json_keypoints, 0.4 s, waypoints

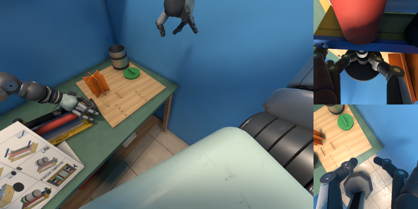R 538 -301 1220, 46 -6 -88, -14 -99 0, 33, tips 0 -26 145, 23 102 129, 0 24 147, -23 102 130. L 613 130 893, 5 -55 -84, 99 10 -1, 15, tips 0 12 144, 23 -77 145, 0 -21 146, -23 -78 145. Base. Head -27 54. Camera 121 -33 1412, 53 -27 -81, -45 -89 0
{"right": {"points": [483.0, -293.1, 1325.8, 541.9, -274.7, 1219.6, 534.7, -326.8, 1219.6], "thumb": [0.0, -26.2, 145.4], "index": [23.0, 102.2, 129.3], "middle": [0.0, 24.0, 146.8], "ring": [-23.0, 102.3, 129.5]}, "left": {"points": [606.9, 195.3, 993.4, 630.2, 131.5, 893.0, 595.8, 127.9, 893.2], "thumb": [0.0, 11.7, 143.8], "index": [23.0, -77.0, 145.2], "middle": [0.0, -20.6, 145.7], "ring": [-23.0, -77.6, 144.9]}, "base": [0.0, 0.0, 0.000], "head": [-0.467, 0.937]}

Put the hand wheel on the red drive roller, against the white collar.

{"right": {"points": [482.5, -293.2, 1326.0, 541.4, -274.9, 1219.9, 534.2, -326.6, 1219.8], "thumb": [0.0, -26.9, 145.4], "index": [23.0, 102.2, 129.2], "middle": [0.0, 23.3, 146.7], "ring": [-23.0, 101.7, 130.3]}, "left": {"points": [602.9, 210.6, 995.1, 620.3, 145.9, 895.1, 600.2, 143.6, 895.1], "thumb": [0.0, -23.3, 119.8], "index": [23.0, -76.2, 145.6], "middle": [0.0, 33.4, 102.7], "ring": [-23.0, -77.3, 145.1]}, "base": [0.0, -0.1, -0.001]}
